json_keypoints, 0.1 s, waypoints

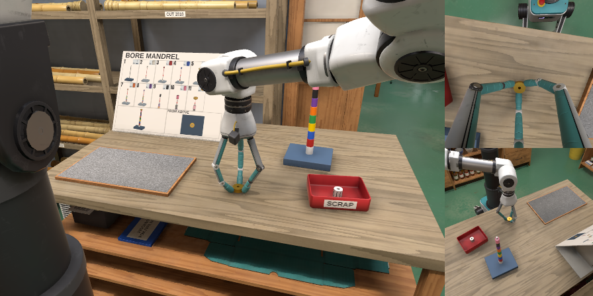R 464 -192 774, 0 0 -100, 52 86 0, 23, tips 0 -17 198, 16 10 199, -16 9 199. Camera -212 -249 1210, 89 12 -43, 13 -99 -2
{"arm": {"points": [464.4, -192.1, 894.0, 453.4, -210.8, 774.1, 475.6, -174.1, 774.0], "thumb": [0.0, -16.7, 198.5], "index": [16.2, 9.6, 199.1], "middle": [-15.7, 8.7, 198.9]}}

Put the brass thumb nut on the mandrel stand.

{"arm": {"points": [464.5, -191.9, 894.3, 457.3, -204.0, 774.3, 472.2, -180.0, 774.3], "thumb": [0.0, -0.7, 193.2], "index": [-4.2, -2.5, 191.3], "middle": [4.8, -2.6, 191.2]}}
